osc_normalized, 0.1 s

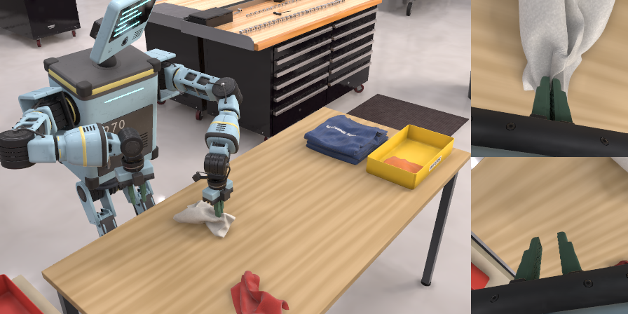R 417 -202 241, -1 0 -100, 34 94 0, 24. L 506 68 73, 0 1 -100, -4 100 1, 3. Base. Camera 1522 -909 1138, -59 62 -51, 73 68 -2

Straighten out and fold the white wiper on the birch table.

[0.000, 0.000, 0.000, 0.000, 0.000, 0.000, 0.57, 0.031, 0.000, -0.044, 0.000, 0.000, 0.000, 0.91, 0.000, 0.000, 0.000]
